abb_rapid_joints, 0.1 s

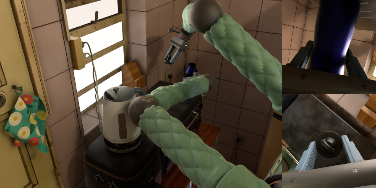R joints 131 -13 126 94 79 89 -127, 823 -450 253, 29 51 -81, 87 -50 0, 52. L joints 94 -14 -100 82 22 -56 89, 737 -547 117, 73 -59 -34, 63 78 0, 64. Torso joints 850. Camera 109 688 800, 55 -67 -50, -79 -62 -3
T_ROB_R: MoveAbsJ [131.4,-12.7,125.5,94.0,78.9,88.5,-126.7], vmax, fine, tool0;
T_ROB_R: g_MoveTo 52.2;
T_ROB_L: MoveAbsJ [93.7,-14.3,-99.6,82.4,21.9,-55.7,88.7], vmax, fine, tool0;
T_ROB_L: g_MoveTo 64.4;
Set_torso [850.2];

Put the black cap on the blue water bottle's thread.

T_ROB_R: MoveAbsJ [132.8,-10.0,123.5,96.6,77.1,90.1,-130.8], vmax, fine, tool0;
T_ROB_R: g_MoveTo 42.6;
T_ROB_L: g_MoveTo 54.6;
